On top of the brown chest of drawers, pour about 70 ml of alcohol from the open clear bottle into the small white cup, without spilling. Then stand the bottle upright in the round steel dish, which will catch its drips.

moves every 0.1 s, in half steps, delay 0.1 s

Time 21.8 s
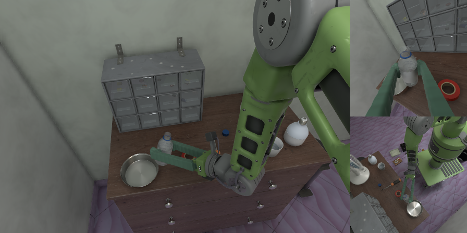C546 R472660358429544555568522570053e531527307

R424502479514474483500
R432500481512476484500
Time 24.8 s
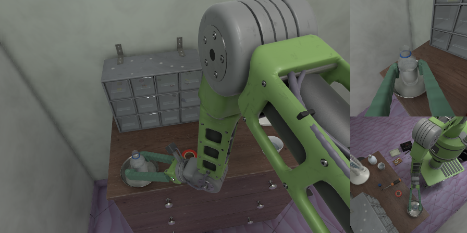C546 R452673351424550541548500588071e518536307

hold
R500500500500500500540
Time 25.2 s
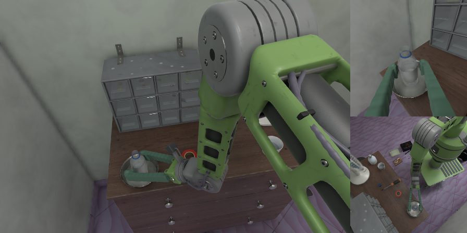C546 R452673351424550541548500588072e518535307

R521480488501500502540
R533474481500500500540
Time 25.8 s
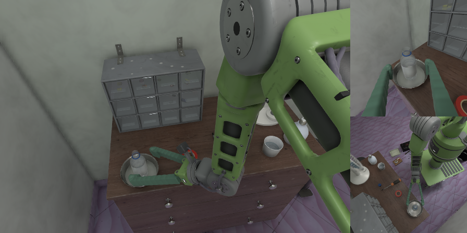C546 R463664345425550542549500587115e528525306

R548462475
R538468478
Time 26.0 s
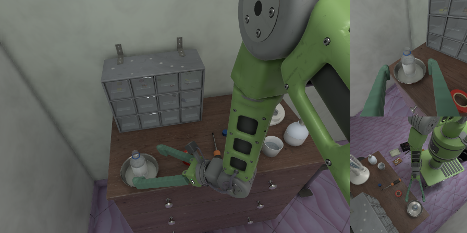C546 R469659342425550542549500587133e533520305

R527476483
R519484489
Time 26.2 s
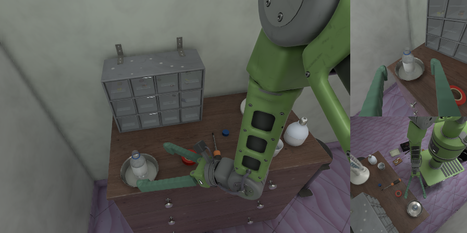C546 R473656340425550542549500587140e536517304

R510494494
hold
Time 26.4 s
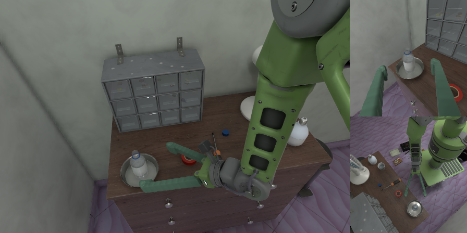C546 R475655339424550542549500587140e537517304

hold
hold
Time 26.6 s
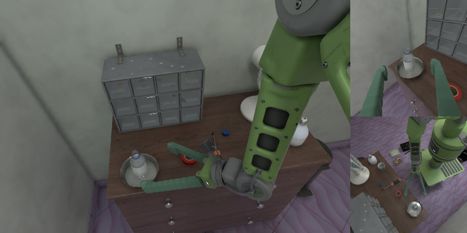C546 R475655338424550542549500587140e537517304

hold
hold
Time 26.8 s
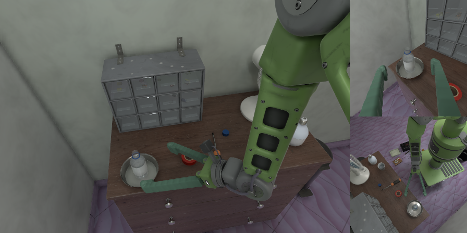C546 R475655338424550542549500587140e537517304

hold
hold
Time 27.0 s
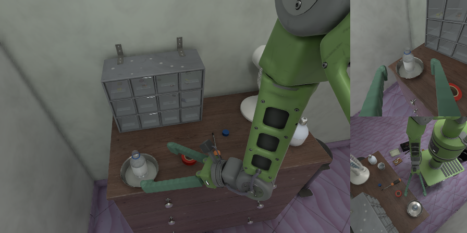C546 R475655339424550542548500587140e537517304

hold
hold
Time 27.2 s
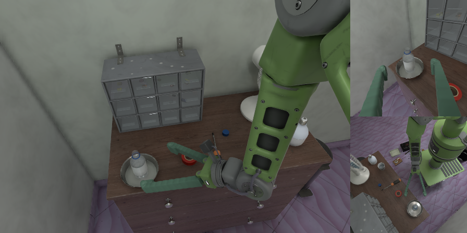C546 R475655339424550542548500587140e537517304

R500498500
hold
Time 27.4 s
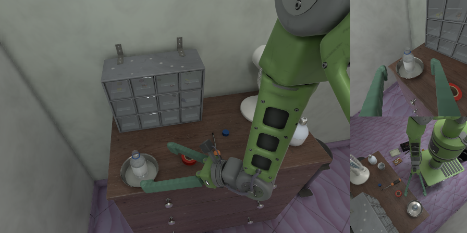C546 R475655339424550542548500587140e537517304

R500500500
hold
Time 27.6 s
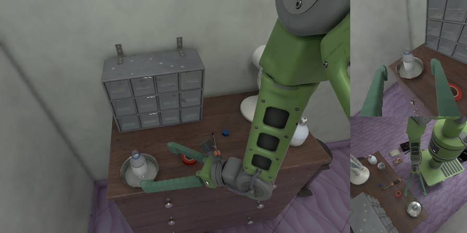C546 R475654338424550542548500587140e537516304

hold
hold
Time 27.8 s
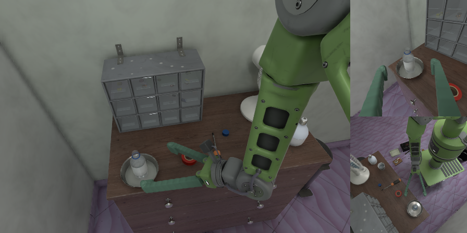C546 R475654339424550542548500587140e537517304

done
